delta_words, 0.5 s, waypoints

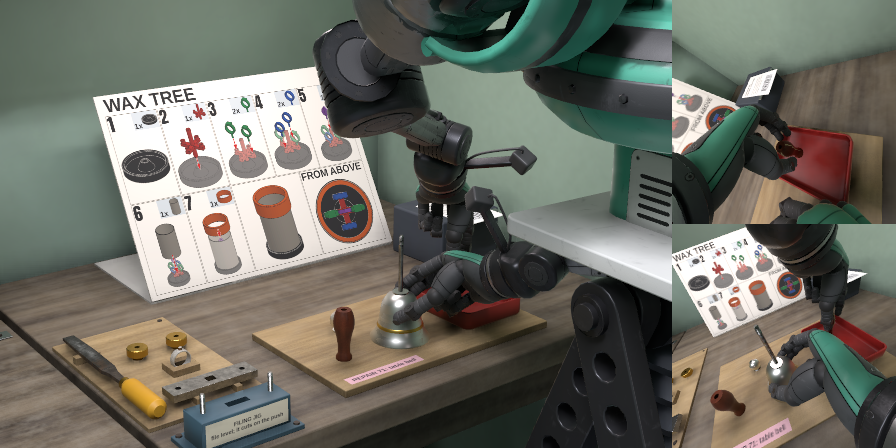R 82 551 1296, -79 61 4, 4 -1 100, 42, tips 16 18 124, 24 75 126, 8 77 125, -10 43 56, -22 42 51. L 158 532 1411, -1 100 0, -22 0 -98, 34, tips 14 -22 125, 24 -71 126, 7 -71 126, -10 -40 63, -21 -39 58. Base. Camera 602, 0 32 95, 100 0 0

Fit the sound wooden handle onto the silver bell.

R right 1 down 7 tipright 1 close 15t497517497i498493499m499491499r500500500l501499500 L left 16 up 79 near 11 cw 2 open 5t500502500i500498500m500498500r500501503l500500502 B500500500
